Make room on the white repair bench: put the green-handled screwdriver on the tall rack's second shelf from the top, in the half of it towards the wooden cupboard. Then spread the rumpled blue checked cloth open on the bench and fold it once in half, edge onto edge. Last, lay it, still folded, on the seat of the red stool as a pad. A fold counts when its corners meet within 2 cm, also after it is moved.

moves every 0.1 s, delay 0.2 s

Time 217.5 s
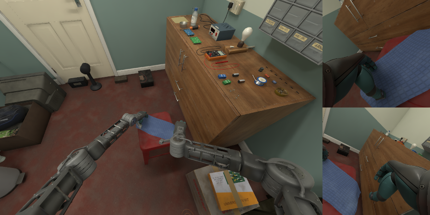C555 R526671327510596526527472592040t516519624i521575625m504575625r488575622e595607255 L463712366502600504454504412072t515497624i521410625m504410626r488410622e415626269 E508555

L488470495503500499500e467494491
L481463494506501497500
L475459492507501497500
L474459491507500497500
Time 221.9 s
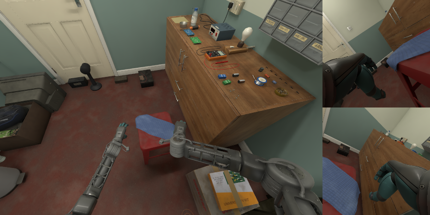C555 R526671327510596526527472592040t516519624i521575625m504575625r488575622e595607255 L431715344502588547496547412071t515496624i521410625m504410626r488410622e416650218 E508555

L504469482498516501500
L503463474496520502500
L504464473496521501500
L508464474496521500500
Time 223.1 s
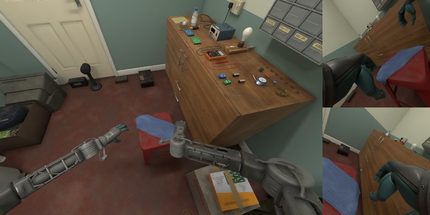C555 R526671327510596526527472592040t516519624i521575625m504575625r488575622e595607255 L436685324522593531447538424071t515496624i521410625m504410626r488410622e362608228 E508555

hold
hold
L498500500
hold
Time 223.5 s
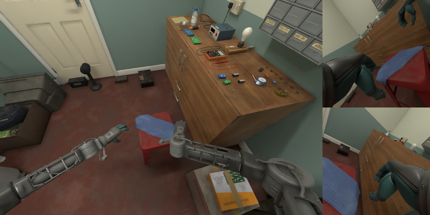C555 R526671327510596526527472592040t516519624i521575625m504575625r488575622e595607255 L435685324522593531447538424071t515496624i521410625m504410626r488410622e362608229 E508555

hold
hold
L512506514496498502500
L524512528493496504500e519517533
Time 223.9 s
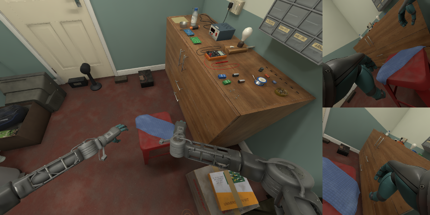C555 R526671327510596526527472592040t516519624i521575625m504575625r488575622e595607255 L435685324522593531447538424071t515496624i521410625m504410626r488410622e362608229 E508555

L532514538492494505500e527523539
L533516536492494505500e532524537
L531515534492494505500e535522536
L530515533491495505500e539521535
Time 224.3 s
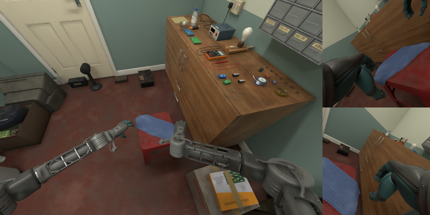C555 R526671328510596526527472592040t516519624i521575625m504575625r488575622e595607255 L446691336514596522451526417071t515496624i521410625m504410626r488410622e372615243 E508555

L530515534492494505500e542518535
L531516536492494504500e546514535
L530517535492494504500
L528519532493495504500
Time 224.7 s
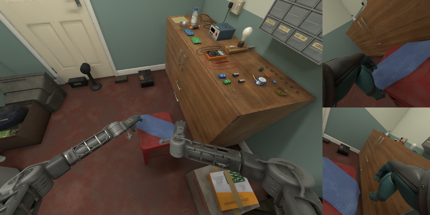C555 R526671327510596526527472592040t516519624i521575625m504575625r488575622e595607255 L458697350506599511456513411071t515496624i521410625m504410626r488410622e389623257 E508555

L522521524496497503500
L516523516498498502500
L509524509
L506522506
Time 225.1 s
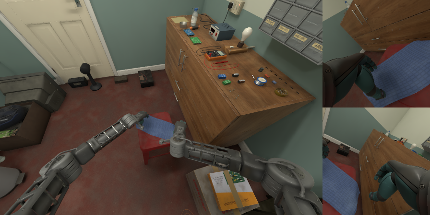C555 R526671328510596526527472592040t516519624i521575625m504575625r488575622e595607255 L467706360502600504460504408071t515496624i521410625m504410626r488410622e408625267 E508555

L503518503
L501513501
L500507500
L499503500
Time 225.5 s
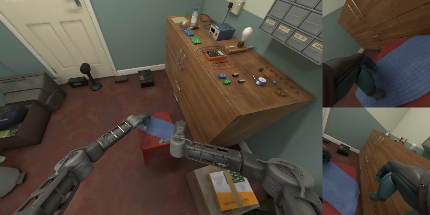C555 R526671327510596526527472592040t516519624i521575625m504575625r488575622e595607255 L469713362502600504461504408071t515496624i521410625m504410626r488410622e416627269 E508555

L498500501500501500500
L497500502500502500500
L495500502500502500500
L495500502500502500500
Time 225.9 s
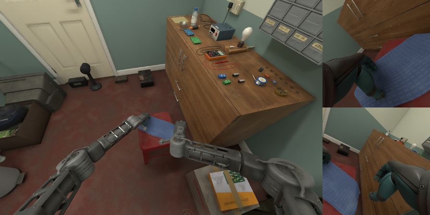C555 R526671327510596526527472592040t516519624i521575625m504575625r488575622e595607255 L469714362502600504459504409071t515496624i521410625m504410626r488410622e416626269 E508555

L495500502500503500500
L496500502
hold
L499500500500501500500
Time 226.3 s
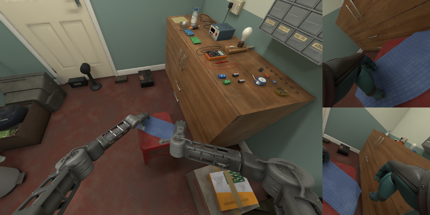C555 R526671327510596526527472592040t516519624i521575625m504575625r488575622e595607255 L467714363502600504456504410071t515496624i521410625m504410626r488410622e416625270 E508555

hold
L500500500
hold
hold
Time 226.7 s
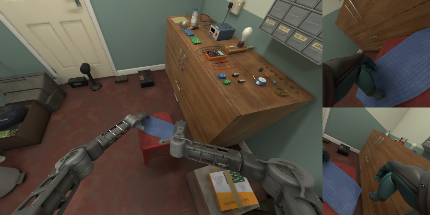C555 R526671327510596526527472592040t516519624i521575625m504575625r488575622e595607255 L467714363502600504456504411071t515496624i521410625m504410626r488410622e415625270 E508555

hold
L500491500
L500483499
L498478499
L494480495501500499500
L484482485504500498500
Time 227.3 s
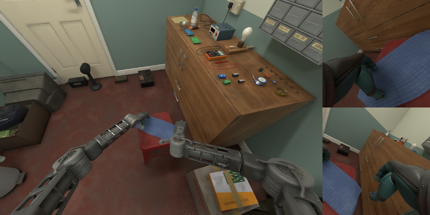C555 R526671327510596526527472592040t516519624i521575625m504575625r488575622e595607255 L467710363502600504456504411071t515496624i521410625m504410626r488410622e411624269 E508555

L473487474507501496500
L465491466509501495500
L463493464510502495500
L464494465510502495500
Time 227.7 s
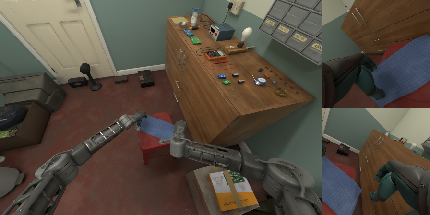C555 R526671327510596526527472592040t516519624i521575625m504575625r488575622e595607255 L457702354506599512455514412071t515496624i521410625m504410626r488410622e394625259 E508555

L465494467510502495500
L465494467509501494500
L464494466509501494500
L463495465510502495500
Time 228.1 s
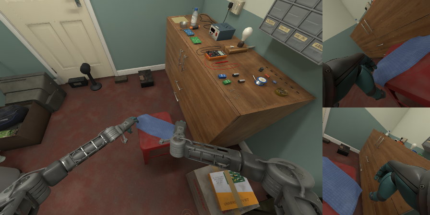C555 R526671327510596526527472592040t516519624i521575625m504575625r488575622e595607255 L443699341514596526455529416071t515496624i521410625m504410626r488410622e378623241 E508555

L466496468509502496500
L478498479506501497500
L491499493
hold
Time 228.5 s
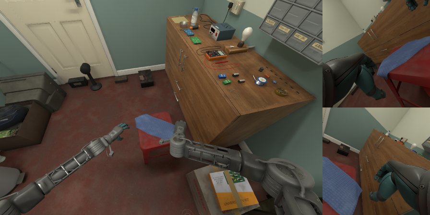C555 R526671327510596526527472592040t516519624i521575625m504575625r488575622e595607255 L431697330520591536455541421071t515496624i521410625m504410626r488410622e370621225 E508555

hold
hold
hold
L500501499
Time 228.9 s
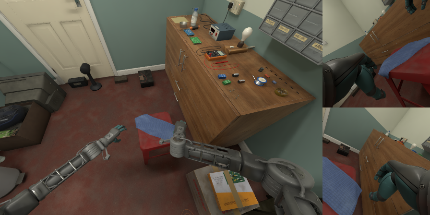C555 R526671328510596526527472592040t516519624i521575625m504575625r488575622e595607255 L430697329521591537456542421071t515496624i521410625m504410626r488410622e370621224 E508555

L502502499
hold
hold
L499500499
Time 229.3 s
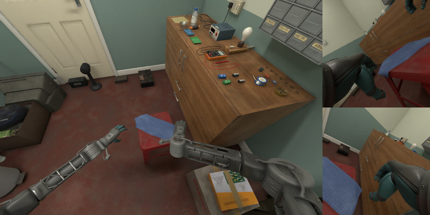C555 R526671327510596526527472592040t516519624i521575625m504575625r488575622e595607255 L430697329521591537456542421071t515496624i521410625m504410626r488410622e370622224 E508555

hold
hold
hold
hold
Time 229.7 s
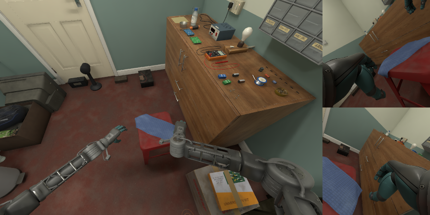C555 R526671327510596526527472592040t516519624i521575625m504575625r488575622e595607255 L430698329521591537456542421071t515496624i521410625m504410626r488410622e370622223 E508555

hold
hold
hold
hold
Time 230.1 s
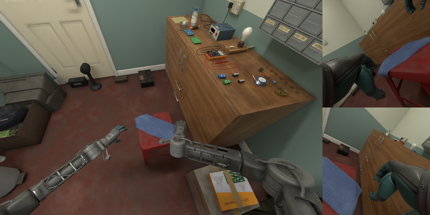C555 R526671327510596526527472592040t516519624i521575625m504575625r488575622e595607255 L430698329521591537456542421071t515496624i521410625m504410626r488410622e370622223 E508555

hold
hold
hold
hold
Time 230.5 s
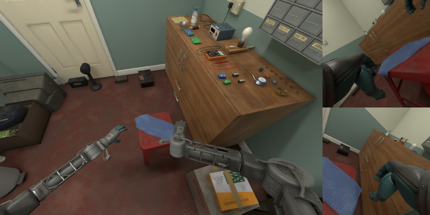C555 R526671327510596526527472592040t516519624i521575625m504575625r488575622e595607255 L430698329521591537456542421071t515496624i521410625m504410626r488410622e370622223 E508555

done
